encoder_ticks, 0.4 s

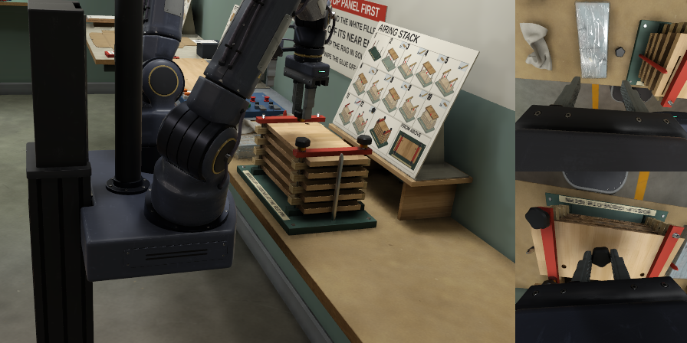R joints -40 37 9 90 -20 69 -136, 379 74 226, 0 1 -100, -22 97 1, 30. L joints 7 10 -13 97 -18 67 -14, 401 389 228, 0 0 -100, 0 -100 0, 66. Torso joints 511. Base. Camera -195 -1196 606, 33 87 -36, 94 -32 8
1595,2472,2146,3072,1823,2836,503,30,2130,2161,1900,3153,1842,2812,1893,66,511,0,0,2048

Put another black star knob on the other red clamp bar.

1596,2473,2146,3072,1823,2836,501,0,2128,2163,1901,3151,1842,2813,1895,66,511,-39,78,2048
